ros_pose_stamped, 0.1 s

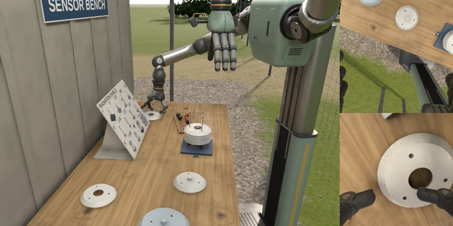R 571 -382 41, 8 -6 -99, 79 -60 10, 48, tips 0 -34 130, 23 98 133, 0 32 131, -23 102 129. L 448 352 496, 0 0 -100, 0 -100 0, 126, tips 0 76 145, 23 -74 147, 0 -74 147, -23 -74 147. Base. Camera 720 1159 660, -14 -92 -38, -99 15 0
right_pose: {position: {x: 0.5714, y: -0.3825, z: 0.0412}, orientation: {x: 0.895, y: 0.443, z: 0.024, w: 0.045}}
right_gripper: {position: 0.0484}
right_thumb: {thumb_x: 0.0000, thumb_y: -0.0343, thumb_z: 0.1305}
right_index: {index_x: 0.0230, index_y: 0.0977, index_z: 0.1334}
right_middle: {middle_x: 0.0000, middle_y: 0.0318, middle_z: 0.1312}
right_ring: {ring_x: -0.0230, ring_y: 0.1022, ring_z: 0.1295}
left_pose: {position: {x: 0.4479, y: 0.3520, z: 0.4963}, orientation: {x: 1.000, y: -0.001, z: -0.001, w: 0.002}}
left_gripper: {position: 0.1261}
left_thumb: {thumb_x: 0.0000, thumb_y: 0.0757, thumb_z: 0.1449}
left_index: {index_x: 0.0230, index_y: -0.0740, index_z: 0.1466}
left_middle: {middle_x: 0.0000, middle_y: -0.0740, middle_z: 0.1466}
left_ring: {ring_x: -0.0230, ring_y: -0.0740, ring_z: 0.1466}
base: {forward: 0.0000, left: 0.0000, turn_left: 0.000}

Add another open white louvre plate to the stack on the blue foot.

right_pose: {position: {x: 0.5716, y: -0.3827, z: 0.0223}, orientation: {x: 0.895, y: 0.444, z: 0.024, w: 0.045}}
right_gripper: {position: 0.0491}
right_thumb: {thumb_x: 0.0000, thumb_y: -0.0344, thumb_z: 0.1300}
right_index: {index_x: 0.0230, index_y: 0.1010, index_z: 0.1303}
right_middle: {middle_x: 0.0000, middle_y: 0.0325, middle_z: 0.1314}
right_ring: {ring_x: -0.0230, ring_y: 0.1031, ring_z: 0.1289}
left_pose: {position: {x: 0.4481, y: 0.3520, z: 0.4962}, orientation: {x: 1.000, y: -0.001, z: -0.001, w: 0.002}}
base: {forward: -0.0001, left: -0.0001, turn_left: 0.000}
